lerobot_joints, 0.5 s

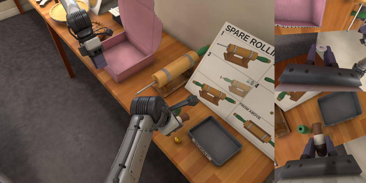R joints 62 58 -73 107 48 -66 -127, 581 -313 105, 56 1 -83, 2 -100 0, 32. L joints 80 37 -96 121 -110 50 -77, 437 21 124, 15 -55 -82, 21 -79 57, 26. Torso joints 324. Base. Camera 360 -553 683, 22 56 -80, 92 -40 -2
{"right_j1.pos": 62.5, "right_j2.pos": 57.8, "right_j3.pos": -72.7, "right_j4.pos": 107.4, "right_j5.pos": 48.2, "right_j6.pos": -65.7, "right_j7.pos": -127.3, "right_grip.pos": 34, "left_j1.pos": 80.3, "left_j2.pos": 37.3, "left_j3.pos": -95.7, "left_j4.pos": 121.1, "left_j5.pos": -110.1, "left_j6.pos": 49.9, "left_j7.pos": -77.0, "left_grip.pos": 27, "t1.pos": 324.3, "forward.pos": 0.0, "left.pos": 0.0, "turn_left.pos": 0.0}

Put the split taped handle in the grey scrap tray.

{"right_j1.pos": 65.5, "right_j2.pos": 47.4, "right_j3.pos": -71.3, "right_j4.pos": 78.9, "right_j5.pos": 49.2, "right_j6.pos": -63.8, "right_j7.pos": -129.9, "right_grip.pos": 0, "left_j1.pos": 80.3, "left_j2.pos": 37.3, "left_j3.pos": -95.7, "left_j4.pos": 121.2, "left_j5.pos": -110.0, "left_j6.pos": 49.9, "left_j7.pos": -77.1, "left_grip.pos": 25, "t1.pos": 324.3, "forward.pos": 0.0, "left.pos": 0.0, "turn_left.pos": 0.0}
